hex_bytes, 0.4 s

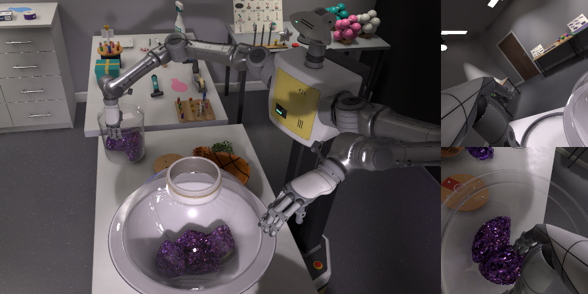R -417 1095 1502, 5 88 47, 0 47 -88, 79, tips 11 3 134, 24 98 135, 6 99 135, -12 99 131. L 181 696 613, -30 93 -22, 75 38 54, 104, tips 9 10 133, 25 -112 135, 6 -113 135, -11 -113 131. Base. Camera 1204, 3 62 78, 100 -5 0

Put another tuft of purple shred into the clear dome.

7E3967A9C8008008003D5800800800800800800800800800800800800800800800800800800000800800800800800800800800800800800800800800800
